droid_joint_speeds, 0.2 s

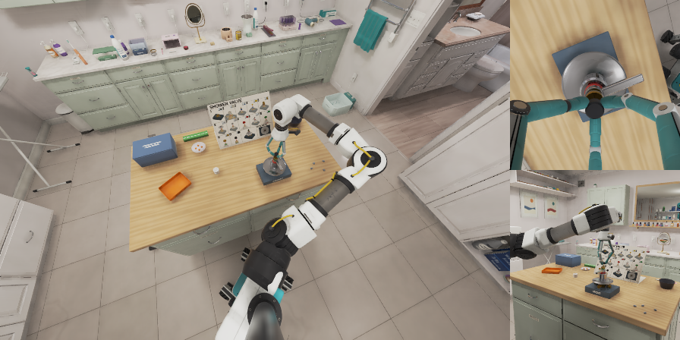R joints 54 124 -51 98 -69 92 72, 250 -617 1082, 0 0 -100, 0 100 0, 17, tips 0 -15 198, 12 7 199, -13 8 199. Torso joints 327. Base. Head -59 58. Camera 55 -71 1838, 27 -45 -85, -85 -52 0

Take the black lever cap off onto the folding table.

[-0.03, 0.02, 0.09, -0.05, 0.04, 0.08, 0.00, 0.99, 0.000, -0.027, 0.013, 0.033, 0.024, 0.018, -0.043, 0.018, 0.025, 0.000, 0.000, 0.000, 0.00, 0.00, 0.00]
